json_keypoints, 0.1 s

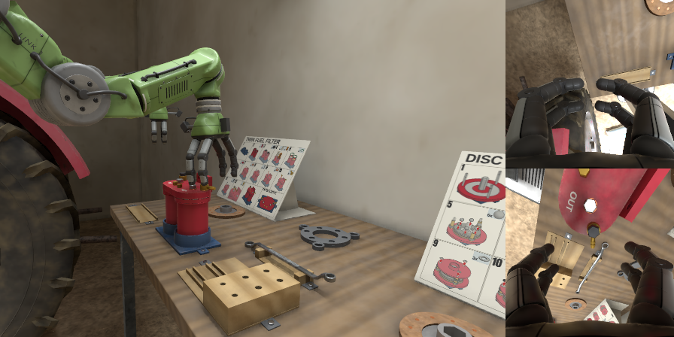R 510 -79 989, 6 -7 -100, 88 47 2, 105, tips 19 -61 147, 18 60 147, -18 59 147, -18 -60 147. L 529 458 1032, 0 0 -100, -24 -97 0, 15, tips 19 15 131, 18 -16 131, -18 -15 131, -18 16 131. Base. Camera 195 -734 1109, 54 83 -14, 84 -54 2
{"right": {"points": [502.8, -70.3, 1108.9, 454.7, -108.1, 988.4, 564.8, -50.0, 990.5], "thumb": [18.5, -60.5, 147.1], "index": [18.4, 60.0, 146.9], "middle": [-18.4, 59.2, 146.8], "ring": [-18.4, -60.2, 146.9]}, "left": {"points": [529.0, 458.4, 1152.1, 524.4, 441.0, 1032.1, 532.7, 475.1, 1032.0], "thumb": [18.7, 15.5, 130.7], "index": [18.4, -15.5, 131.0], "middle": [-18.4, -15.4, 130.6], "ring": [-18.4, 15.7, 130.8]}, "base": [0.0, 0.0, 0.000]}

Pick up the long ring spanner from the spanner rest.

{"right": {"points": [511.1, -86.7, 1097.3, 464.9, -119.7, 976.2, 571.5, -69.2, 979.2], "thumb": [18.5, -58.5, 147.0], "index": [18.4, 56.9, 146.9], "middle": [-18.4, 54.2, 146.8], "ring": [-18.4, -57.1, 147.0]}, "left": {"points": [529.3, 458.6, 1151.9, 524.6, 441.2, 1032.0, 532.9, 475.3, 1031.8], "thumb": [18.7, 15.9, 130.7], "index": [18.4, -15.6, 130.9], "middle": [-18.4, -14.7, 130.6], "ring": [-18.4, 15.8, 130.8]}, "base": [0.0, -0.1, 0.000]}
